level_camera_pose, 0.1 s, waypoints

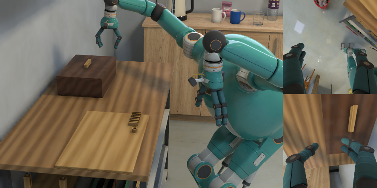R -164 678 2207, -8 100 2, -99 -8 14, 59, tips 0 -39 145, 12 37 146, -12 38 147. L 223 633 1333, 0 100 0, -39 0 92, 126, tips 0 75 145, 12 -74 147, -12 -74 147. Base. Camera 876, 0 39 92, 100 0 0
R459669802492600502401492514059t500500500i500500500m500500500 L556658583500600500461500592126t500500500i500500500m500500500 B500500500

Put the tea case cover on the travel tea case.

done
